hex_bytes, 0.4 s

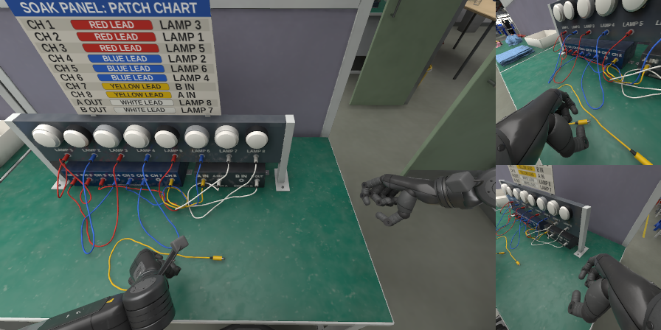R 279 457 279, -46 86 -20, -31 6 95, 13, tips 17 27 106, 17 67 108, 6 44 74, -10 40 66, -21 39 59. L -211 613 223, 20 91 35, 87 0 -49, 12, tips 17 -28 107, 17 -67 108, 6 -43 74, -10 -40 66, -22 -39 59. Base. Head 0 47. Camera 1485, 0 73 68, 100 0 0

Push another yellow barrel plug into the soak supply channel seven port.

800800800800800800DD98008008008008008008008008008008008008008008007DC79F7FC702802A5BDE2800800800800800800800800800800800800800800800800800800800800
